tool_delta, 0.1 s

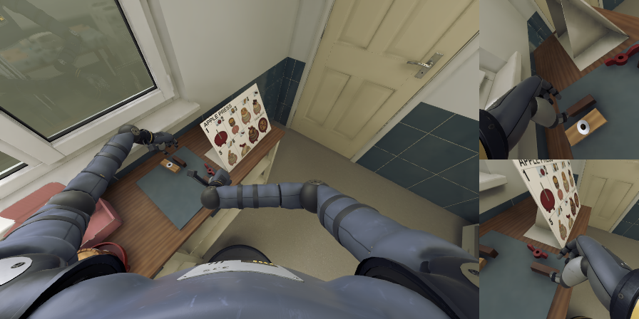R -116 650 337, -41 87 29, 59 0 81, 18, tips 15 24 124, 15 70 125, 6 44 75, -10 40 66, -22 39 60. L -347 646 501, 0 100 0, -62 -1 -78, 18, tips 15 -24 124, 15 -70 125, 6 -44 74, -10 -40 66, -21 -39 60. Base. Camera 753, 0 82 57, 100 0 0

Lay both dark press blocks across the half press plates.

R499501511500500500500t500500500i500500500m500499499r500500500l500500500 L500501511500499498500t500500500i500500500m500500500r500500500l500500499 B500500500
